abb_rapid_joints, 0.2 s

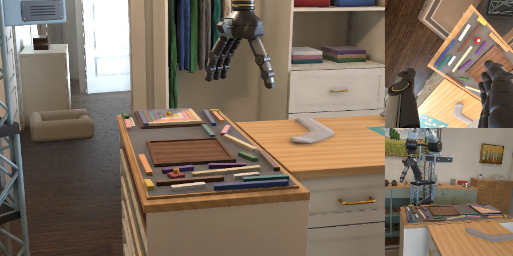R joints 77 49 18 95 -21 39 -138, 370 -641 327, 0 0 -100, 0 100 0, 152, tips 0 -92 176, 30 90 178, 0 90 178, -30 90 178. Torso joints 873. Base. Camera -784 -1548 575, 70 66 -26, 69 -73 0
MoveAbsJ [76.9,49.0,17.9,95.0,-21.4,39.3,-138.1], vmax, fine, tool0;
g_MoveTo 152.3;
Set_thumb [0.0,-92.4,176.0];
Set_index [30.3,90.1,178.2];
Set_middle [0.0,90.1,178.2];
Set_ring [-30.3,90.1,178.2];
Set_torso [873.0];
Set_base [0.0,0.0,0.0];

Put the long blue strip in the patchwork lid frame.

MoveAbsJ [77.1,49.0,17.9,95.1,-21.3,39.2,-138.2], vmax, fine, tool0;
Set_base [10.0,0.3,3.7];
